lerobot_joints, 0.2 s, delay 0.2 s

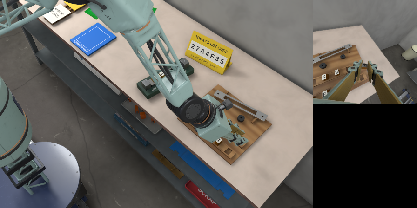R joints 55 53 104 134 19 23, 654 -746 943, 53 -34 -78, -50 -87 4, 21. Torso joints 235. Base. Camera 67 -990 1986, 37 44 -82, 74 -67 -3
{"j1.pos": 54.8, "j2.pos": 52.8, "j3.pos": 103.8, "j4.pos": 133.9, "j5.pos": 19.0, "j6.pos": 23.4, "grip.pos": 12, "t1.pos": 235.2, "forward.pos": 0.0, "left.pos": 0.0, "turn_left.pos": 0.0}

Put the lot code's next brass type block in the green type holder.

{"j1.pos": 56.7, "j2.pos": 52.4, "j3.pos": 106.0, "j4.pos": 107.1, "j5.pos": 30.9, "j6.pos": 20.9, "grip.pos": 8, "t1.pos": 235.1, "forward.pos": 0.0, "left.pos": 0.0, "turn_left.pos": 0.0}
